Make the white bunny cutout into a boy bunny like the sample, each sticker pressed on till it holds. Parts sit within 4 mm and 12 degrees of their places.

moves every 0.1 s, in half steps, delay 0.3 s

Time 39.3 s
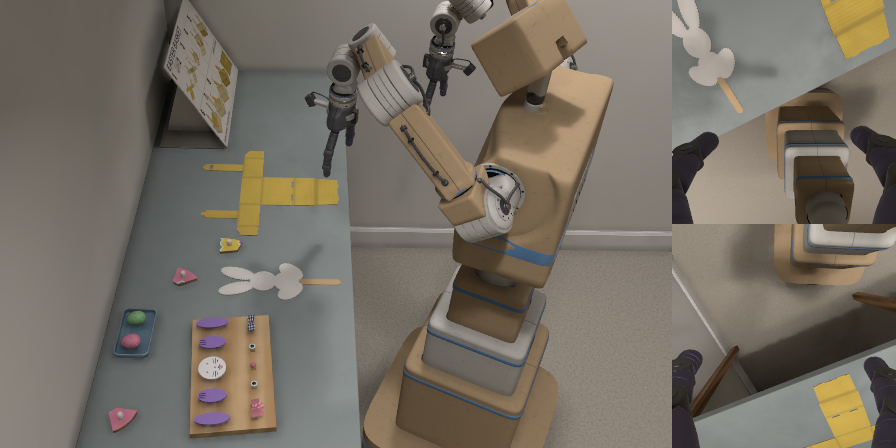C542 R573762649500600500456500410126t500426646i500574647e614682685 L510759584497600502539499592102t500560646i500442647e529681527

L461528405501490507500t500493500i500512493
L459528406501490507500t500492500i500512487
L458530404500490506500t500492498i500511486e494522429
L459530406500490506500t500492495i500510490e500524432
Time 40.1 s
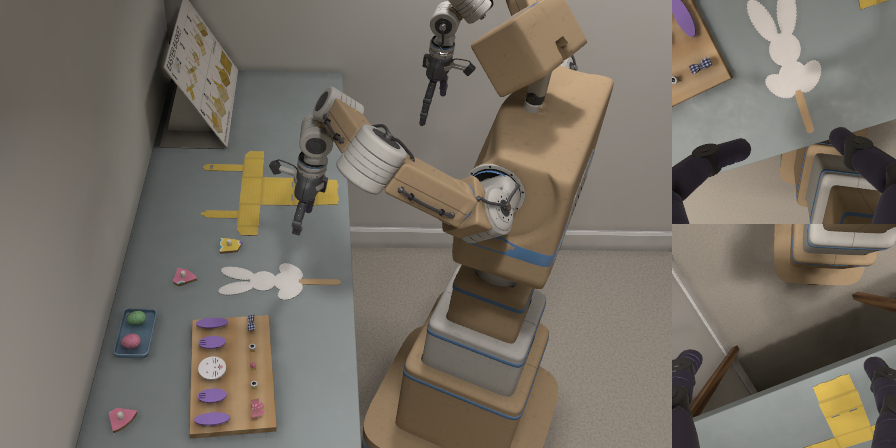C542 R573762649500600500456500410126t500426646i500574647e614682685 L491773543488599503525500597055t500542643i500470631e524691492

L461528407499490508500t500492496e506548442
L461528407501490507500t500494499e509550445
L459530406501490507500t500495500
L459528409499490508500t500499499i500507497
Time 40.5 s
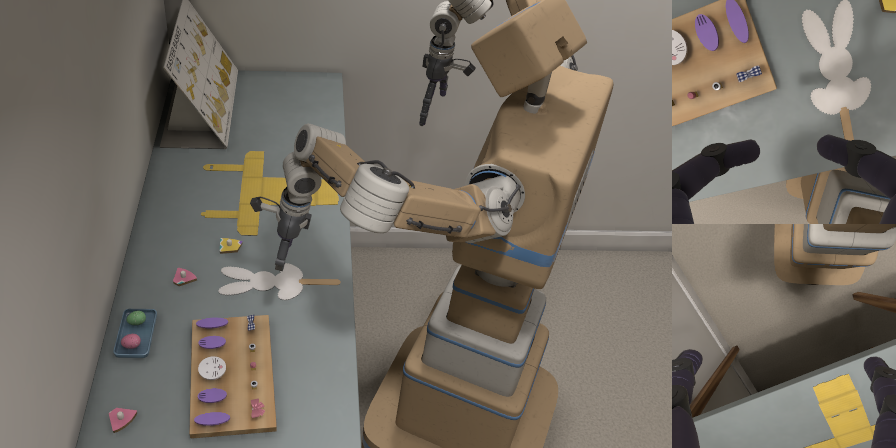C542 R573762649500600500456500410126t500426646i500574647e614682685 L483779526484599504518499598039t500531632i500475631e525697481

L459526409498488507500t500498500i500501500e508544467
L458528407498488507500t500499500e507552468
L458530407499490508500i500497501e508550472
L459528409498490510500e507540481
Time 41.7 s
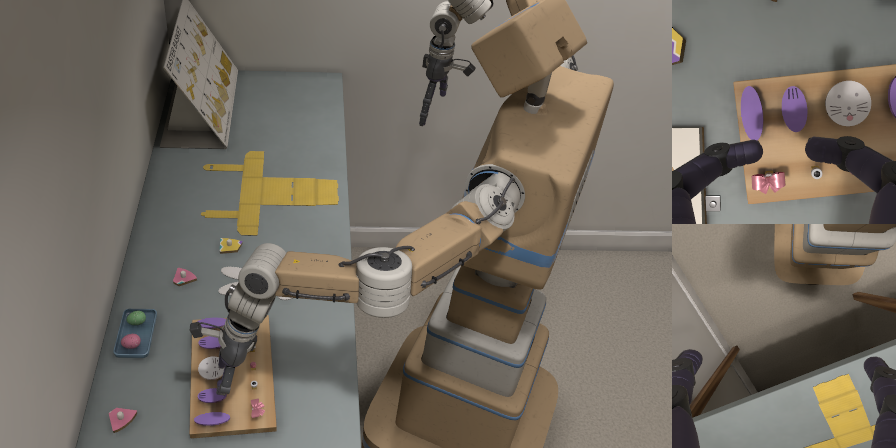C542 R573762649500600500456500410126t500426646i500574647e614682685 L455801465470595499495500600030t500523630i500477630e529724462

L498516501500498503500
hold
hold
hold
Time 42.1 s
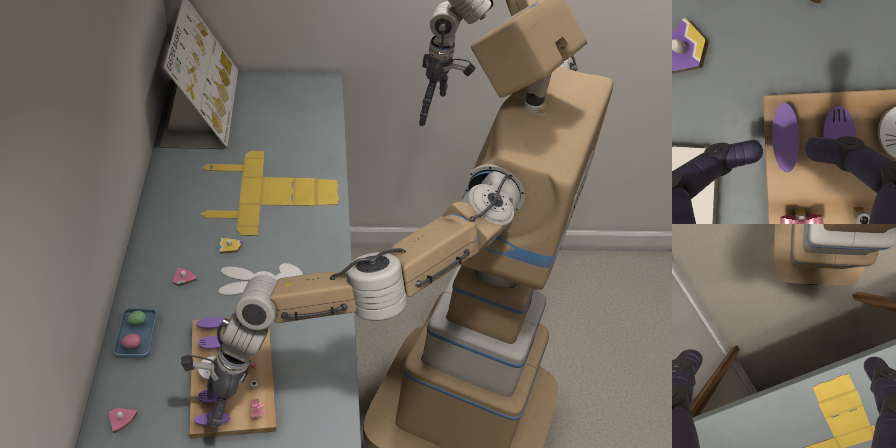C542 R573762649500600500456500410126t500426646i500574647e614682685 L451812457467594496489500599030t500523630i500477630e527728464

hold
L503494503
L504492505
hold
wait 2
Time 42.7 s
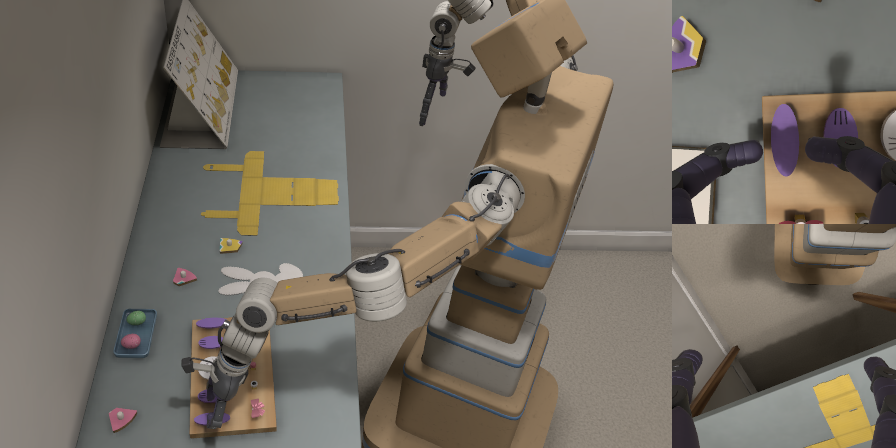C542 R573762649500600500456500410126t500426646i500574647e614682685 L451812457467594496489500599030t500523630i500477630e527729463

L503522500
L502546499
L502542499500502503500
L503520500500502503500
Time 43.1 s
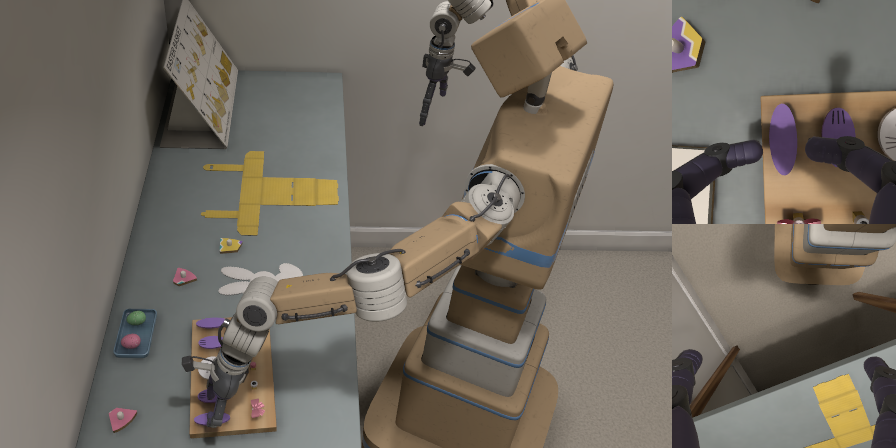C542 R573762649500600500456500410126t500426646i500574647e614682685 L451814458466594496489500599030t500523630i500477630e527729464

L506506500
hold
L503496500
hold
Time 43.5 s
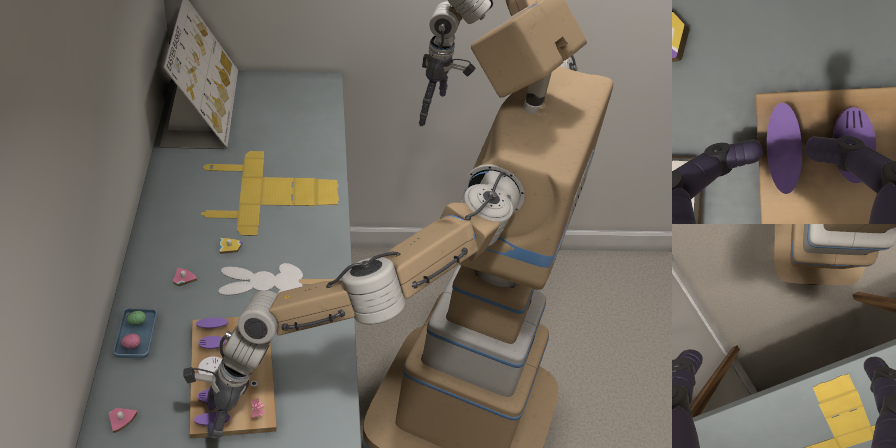C542 R573762649500600500456500410126t500426646i500574647e614682685 L451821457466594496490500599030t500523630i500477630e526732464

Lt500495500i500505500
hold
Lt500495500
Lt500497500i500505500
Lt500502499i500505500
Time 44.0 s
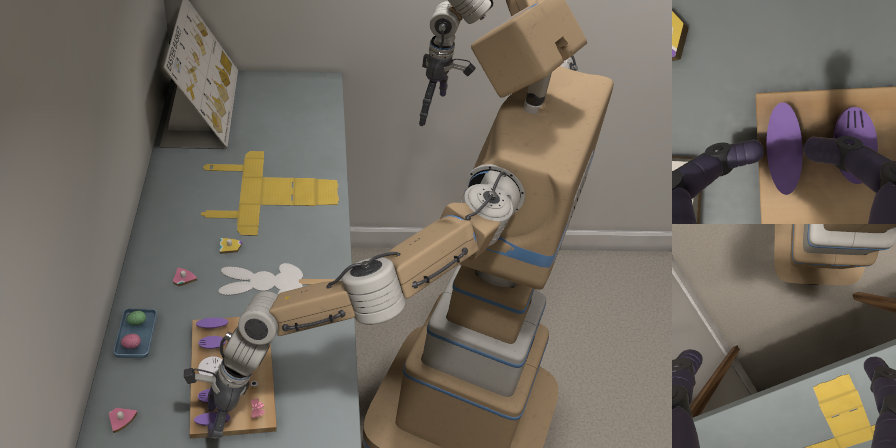C542 R573762649500600500456500410126t500426646i500574647e614682685 L451821457466594496490500599023t500520630i500480630e526732464

Lt500501499i500502499
Lt500499498i500504498
Lt500496498i500506496
L503494503i500507496
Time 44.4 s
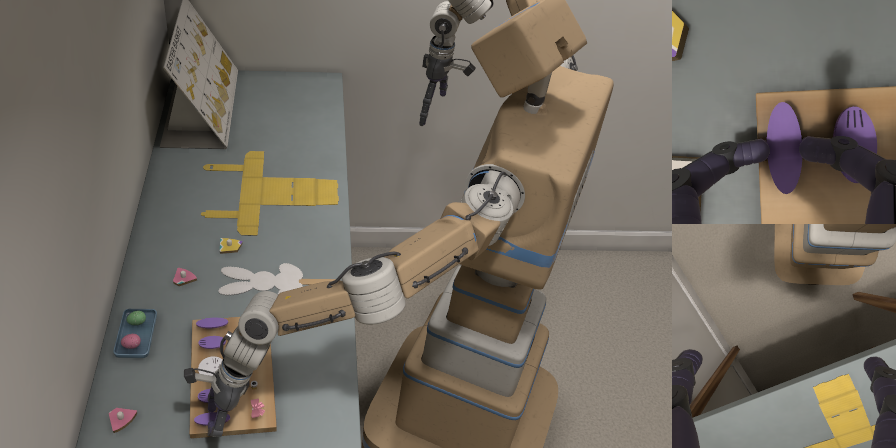C542 R573762649500600500456500410126t500426646i500574647e614682685 L451821457466594496489500599021t500520630i500482631e526732464

L503488503t500494498i500509496
L504478502
L505464506500498500500
L504452517
L505446549500496500500
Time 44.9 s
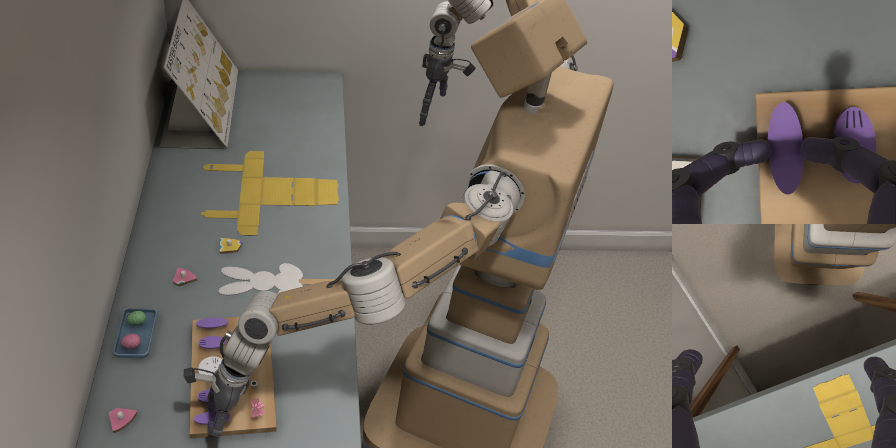C542 R573762649500600500456500410126t500426646i500574647e614682685 L451820457466594496490500599021t500520630i500483630e526732464

L505450583500494500500
L506466603500494500500
L507484610499494498500
L508494614500494497500
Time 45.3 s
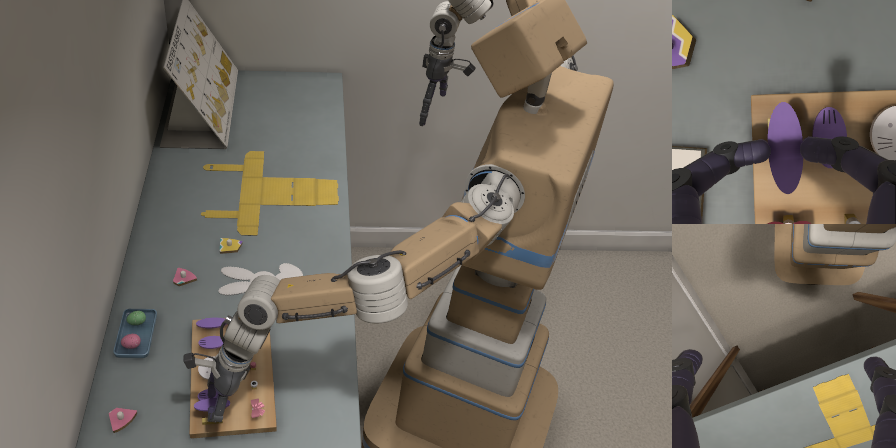C542 R573762649500600500456500410126t500426646i500574647e614682685 L451812462466594496488500599021t500520630i500483631e527728463

L506496615502496499500
L505496614500496500500
L506496613500494500500
L508498614502494499500
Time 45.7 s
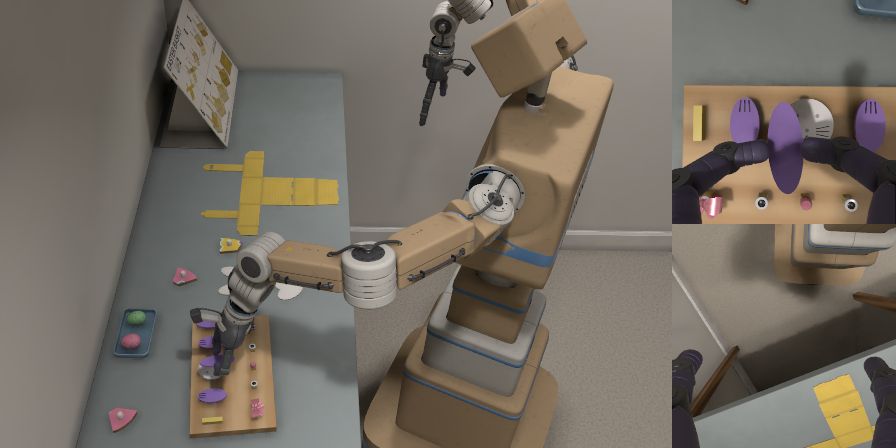C542 R573762649500600500456500410126t500426646i500574647e614682685 L452808485466594494483500599021t500520630i500483631e523725469

L509498616502494499500
L506496613501494502500
L505496611501496502500
L506502613500496500500
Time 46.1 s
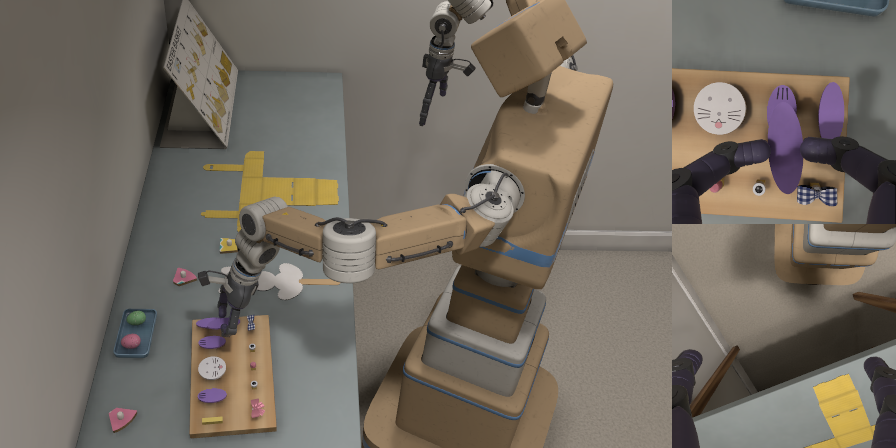C542 R573762649500600500456500410126t500426646i500574647e614682685 L453808510467594493479500598021t500520630i500483631e514724482

L507512610500494500500
L507530591500494500500
L506546569500496500500
L505548540501496502500
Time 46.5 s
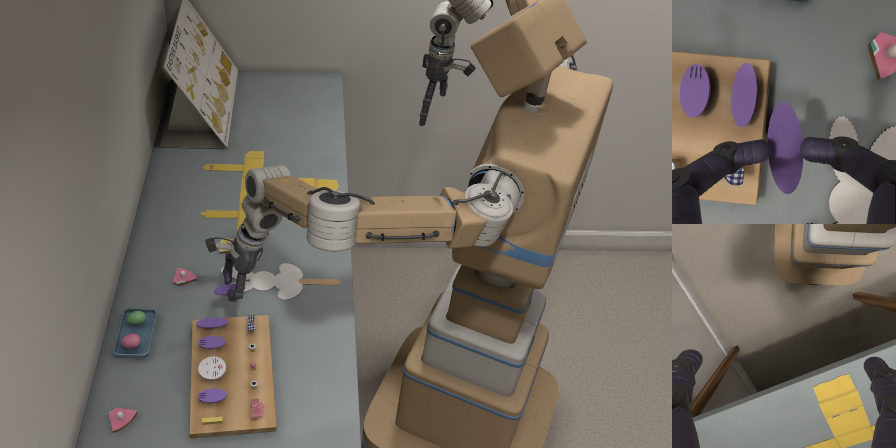C542 R573762649500600500456500410126t500426646i500574647e614682685 L453808534467594491476500597021t500520630i500483631e508724501

L504538517
L503520503
hold
hold
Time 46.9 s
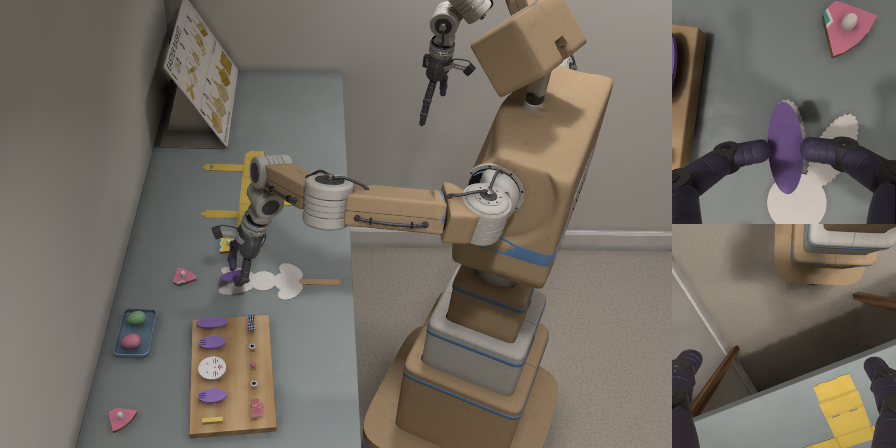C542 R573762649500600500456500410126t500426646i500574647e614682685 L454817550467594490472501596021t500520630i500483631e506730517

hold
hold
hold
L503496497
hold
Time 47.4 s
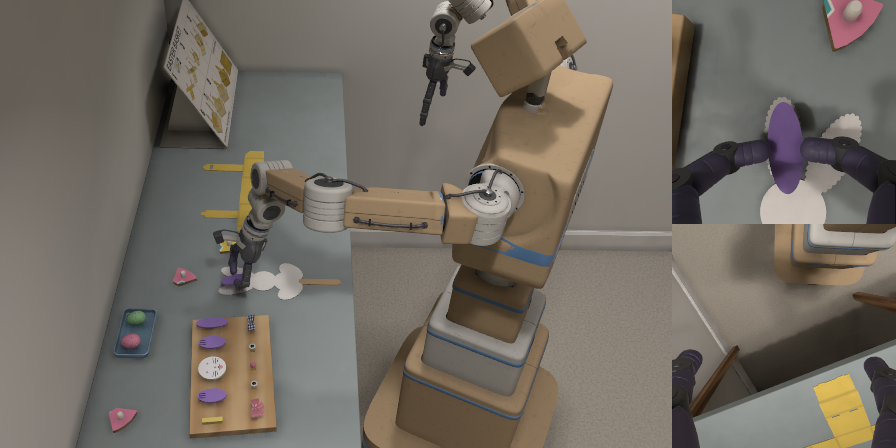C542 R573762649500600500456500410126t500426646i500574647e614682685 L454820550467594490471500596021t500520630i500483631e506732518

L503496497
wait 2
L503520497
L502538496
L500536497
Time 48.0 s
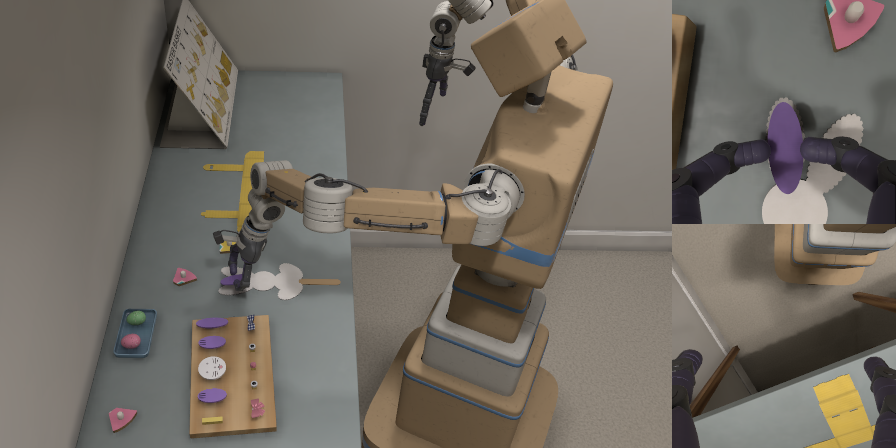C542 R573762649500600500456500410126t500426646i500574647e614682685 L454820550467594490471500596021t500520630i500483631e506732517

L502520499
L504508499500502500500t500494496i500508497
L504502499
hold
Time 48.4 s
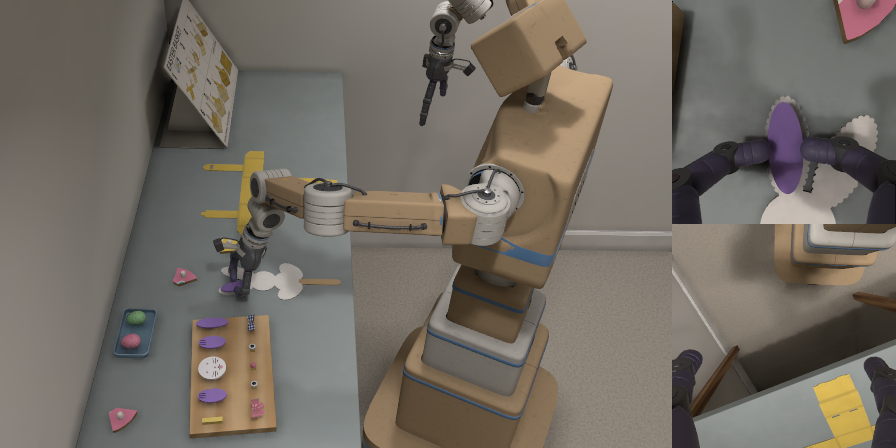C542 R573762649500600500456500410126t500426646i500574647e614682685 L454827549467594490471500596021t500520630i500483630e507736519

hold
L504500499t500497499i500504499
L504498499t500500501i500501500
Lt500502500i500498500
L503496497t500505500i500495500
L503496495t500505500
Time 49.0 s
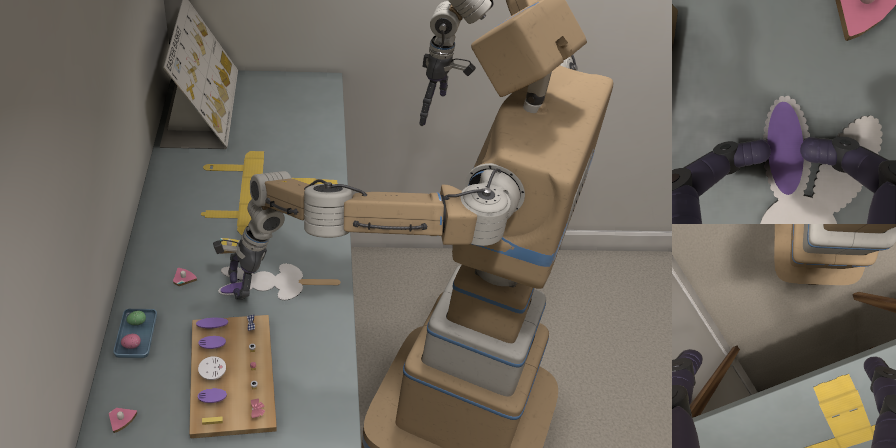C542 R573762649500600500456500410126t500426646i500574647e614682685 L454827549467594490472500596021t500520630i500483630e507736519

L505494493t500503500i500495500
L505496493
L503496495
L503496495t500499500
L503496495
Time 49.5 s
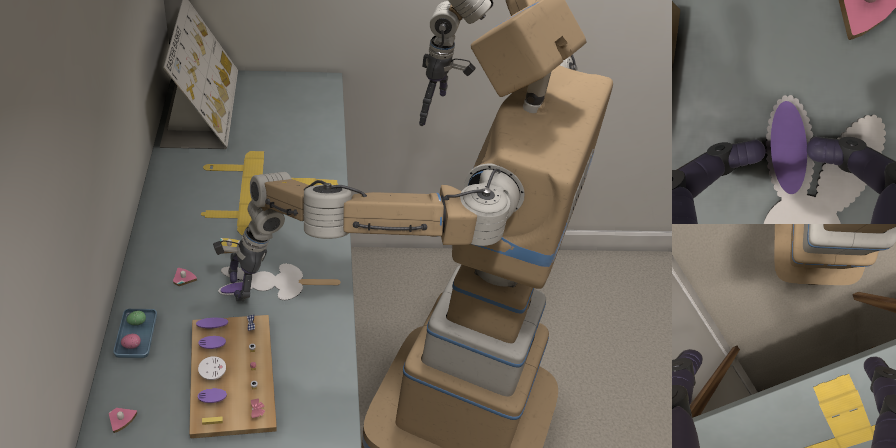C542 R573762649500600500456500410126t500426646i500574647e614682685 L454827549467594490472500596030t500525630i500478630e506736518

L505496496
hold
hold
hold
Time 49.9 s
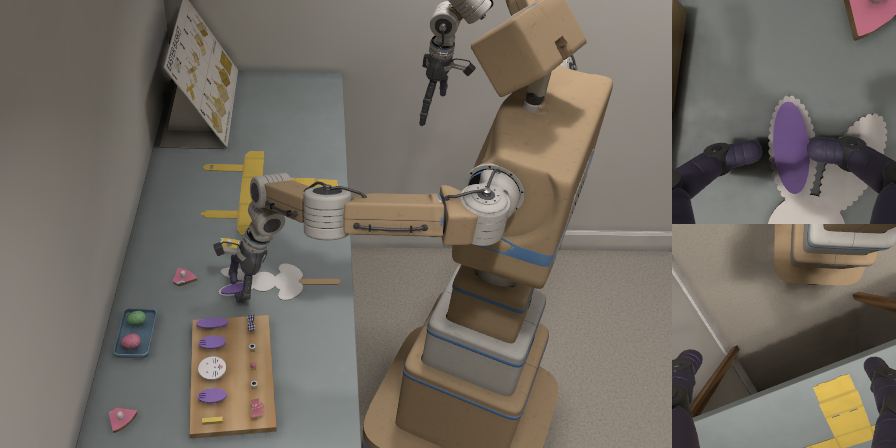C542 R573762649500600500456500410126t500426646i500574647e614682685 L454827548467594490472500596031t500524630i500477630e506736516

L503496503i500501500
L500494506
L501488504
L501480502
L503470497
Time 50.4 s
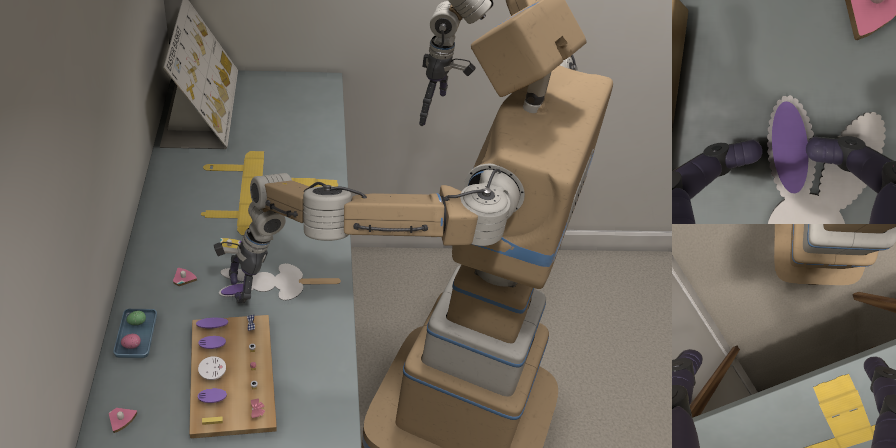C542 R573762649500600500456500410126t500426646i500574647e614682685 L454827548467594490472500596031t500524630i500477630e506735516

L503458495500502500500
L497440484500506500500
L491430468500508500500
L485438445500510497500
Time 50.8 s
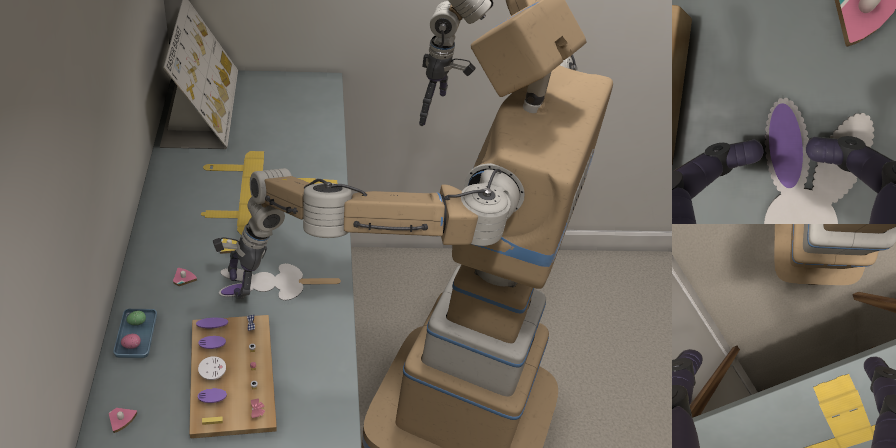C542 R573762649500600500456500410126t500426646i500574647e614682685 L454823548467594490472500596030t500524630i500477630e506733516

L479456426499510498500
L476478413500510500500
L475494411500510500500
L478508422500508500500
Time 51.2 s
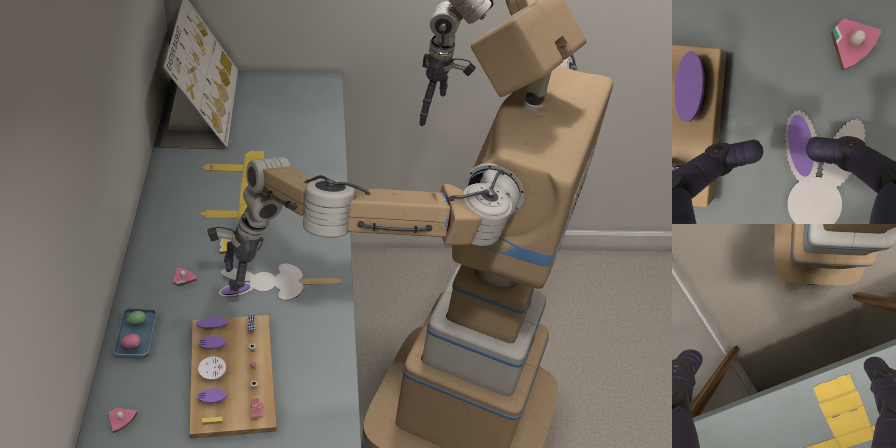C542 R573762649500600500456500410126t500426646i500574647e614682685 L452811541467594493478500597030t500524630i500477630e507726508

L483518436500508500500
L490524461500508500500
L496522480
L501514492
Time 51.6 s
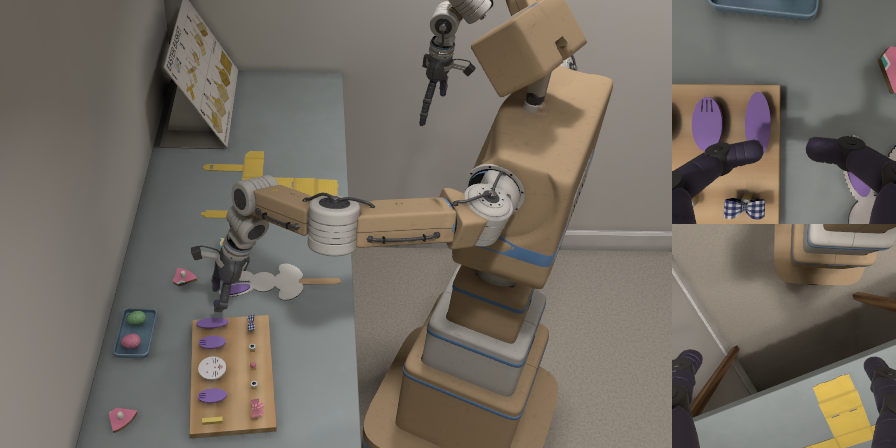C542 R573762649500600500456500410126t500426646i500574647e614682685 L446809523467594495485500599030t500524630i500477630e509725495

L503502500500500503500
hold
hold
hold
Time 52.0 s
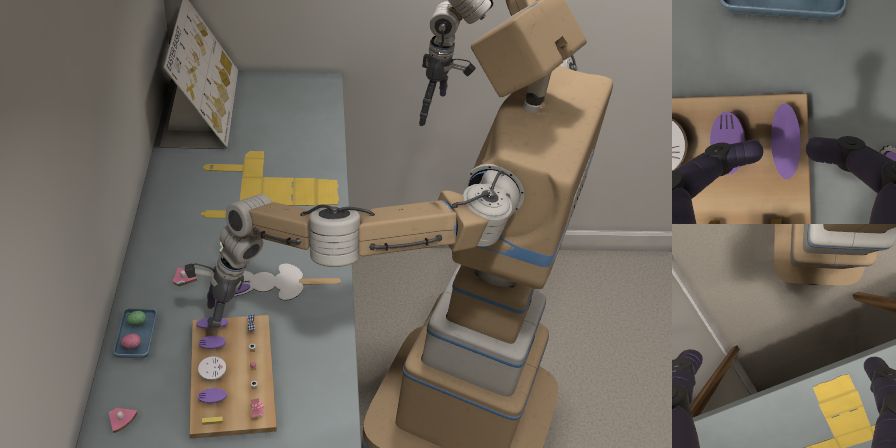C542 R573762649500600500456500410126t500426646i500574647e614682685 L444814518467594496488500599030t500524630i500477630e510728493

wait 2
L503496503
hold
L504496502
hold
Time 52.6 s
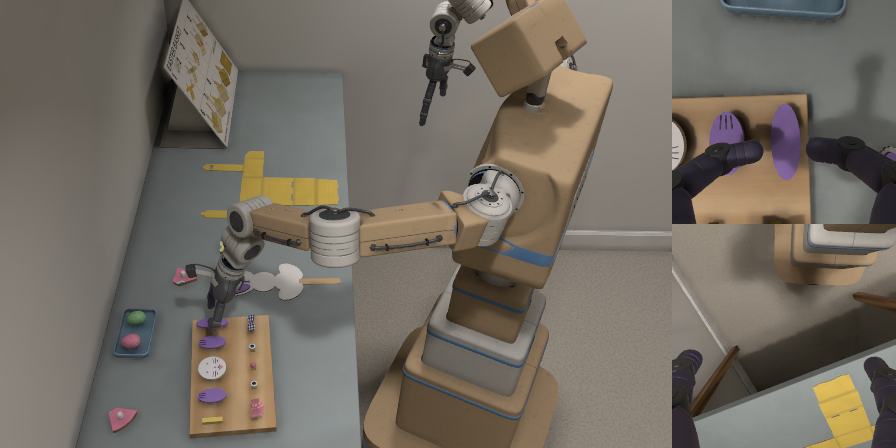C542 R573762649500600500456500410126t500426646i500574647e614682685 L444815518466594496488500599030t500524630i500477630e510728492

hold
L503514500500502500500
L503530500
L503530500500502500500
L503518500
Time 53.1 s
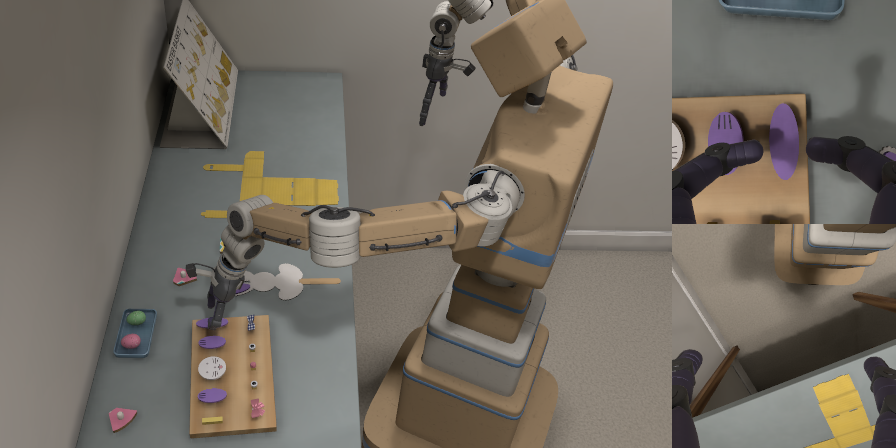C542 R573762649500600500456500410126t500426646i500574647e614682685 L444815518466594496488500599030t500524630i500477630e510729493

hold
hold
L503496500
hold
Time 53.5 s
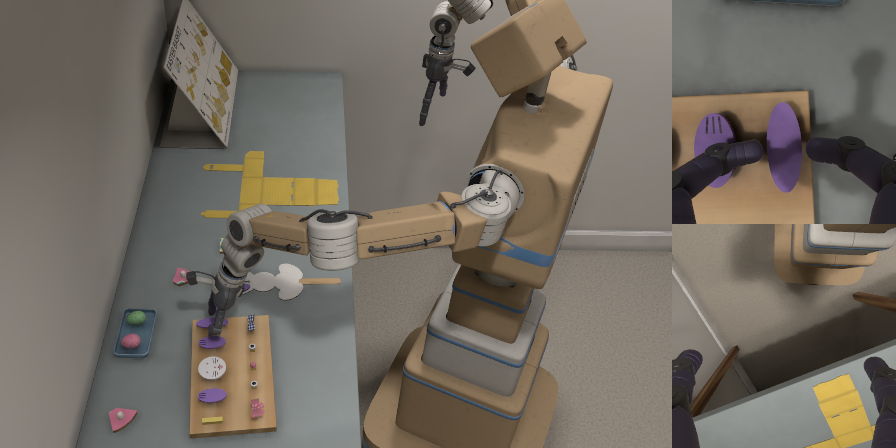C542 R573762649500600500456500410126t500426646i500574647e614682685 L444821518467594497490500599030t500524630i500477630e509731493

Lt500495500i500505500
hold
hold
Lt500497500i500505500
Li500505500
